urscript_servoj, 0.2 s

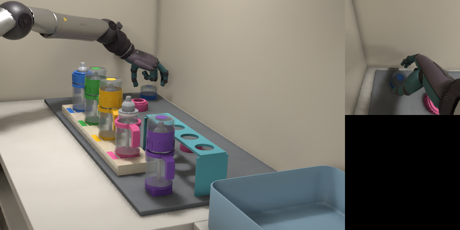R joints -31 75 -5 24 -32 43 79, 813 360 867, 25 25 -93, 90 -43 13, 73, tips 15 3 124, 23 91 126, 7 91 125, -10 40 66, -21 39 60. Torso joints 599. Base. Camera 102 -1340 1315, 41 87 -29, 91 -41 4
servoj([-0.5410, 1.3171, -0.0825, 0.4255, -0.5525, 0.7575, 1.3733])
rq_move(61)
set_thumb([0.015, 0.003, 0.124])
set_index([0.023, 0.091, 0.126])
set_middle([0.007, 0.091, 0.125])
set_ring([-0.010, 0.040, 0.066])
set_little([-0.021, 0.039, 0.060])
set_torso([0.599])
set_base([0.000, 0.000, 0.0000])

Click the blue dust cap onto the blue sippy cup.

servoj([-0.5414, 1.3487, -0.0945, 0.4399, -0.5556, 0.7157, 1.4054])
rq_move(80)
set_thumb([0.015, 0.008, 0.124])
set_index([0.023, 0.087, 0.126])
set_middle([0.007, 0.086, 0.125])
set_little([-0.021, 0.039, 0.059])
